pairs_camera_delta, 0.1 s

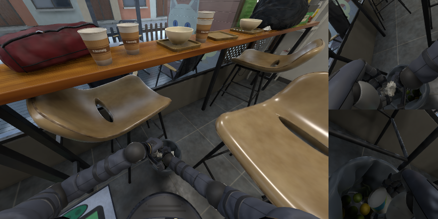R -6 368 877, 0 68 73, -21 -71 67, 49, tips 16 13 124, 21 75 125, 4 78 125, -12 74 122, -28 74 109. L -36 236 595, 1 70 72, -55 60 -58, 9, tips 14 -30 125, 21 -58 126, 3 -50 127, -13 -47 122, -27 -49 109. Base. Head 0 45. Camera 1184, 0 -71 -71

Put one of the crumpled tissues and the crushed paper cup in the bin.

R: position x=+0 y=+0 z=+0 grip=-2 thumb thumb_x=+0 thumb_y=+0 thumb_z=+0 index index_x=+0 index_y=+0 index_z=+0 ring ring_x=+0 ring_y=+0 ring_z=+0 little little_x=+0 little_y=+0 little_z=+0 | L: position x=+0 y=+0 z=+0 grip=-9 thumb thumb_x=+1 thumb_y=-8 thumb_z=-2 index index_x=+0 index_y=+5 index_z=-2 middle middle_x=+1 middle_y=+5 middle_z=-3 ring ring_x=+0 ring_y=+0 ring_z=+0 little little_x=+0 little_y=-1 little_z=+0
